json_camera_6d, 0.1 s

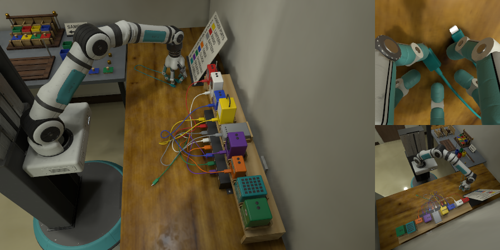R -65 -251 1336, -2 64 77, -86 -41 32, 45, tips 0 -31 146, 29 -9 147, 18 25 146, -18 25 146, -29 -10 146. Base. Camera 906, 1 -63 -78
{"arm": {"position": [-0.065, -0.251, 1.336], "rotation": [-0.516, 0.650, -0.558, -0.856, -0.407, 0.318], "gripper": 0.045, "thumb": [0.000, -0.031, 0.146], "index": [0.029, -0.009, 0.147], "middle": [0.018, 0.025, 0.146], "ring": [-0.018, 0.025, 0.146], "little": [-0.029, -0.010, 0.146]}, "base": [0.000, 0.000, 0.000]}

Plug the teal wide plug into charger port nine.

{"arm": {"position": [-0.066, -0.247, 1.340], "rotation": [-0.516, 0.649, -0.559, -0.856, -0.408, 0.317], "gripper": 0.046, "thumb": [0.000, -0.031, 0.146], "index": [0.030, -0.009, 0.147], "middle": [0.018, 0.025, 0.147], "ring": [-0.019, 0.025, 0.146], "little": [-0.030, -0.010, 0.147]}, "base": [0.000, 0.000, 0.000]}
